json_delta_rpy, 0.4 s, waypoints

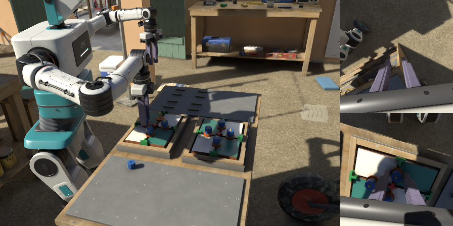R 389 -124 67, 0 1 -100, 14 99 1, 36. L 377 411 126, 0 0 -100, 60 80 0, 29. Camera 556 -1146 659, -6 87 -48, 100 4 -4

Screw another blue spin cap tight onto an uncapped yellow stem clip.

{"right": {"position": {"x": 0.3, "y": -0.1, "z": -0.1}, "rotation": {"roll": 0.1, "pitch": 0.1, "yaw": 18.2}, "grip": 0.00}, "left": {"position": {"x": 0.1, "y": -0.2, "z": 0.1}, "rotation": {"roll": 0.0, "pitch": 0.0, "yaw": 0.1}}}
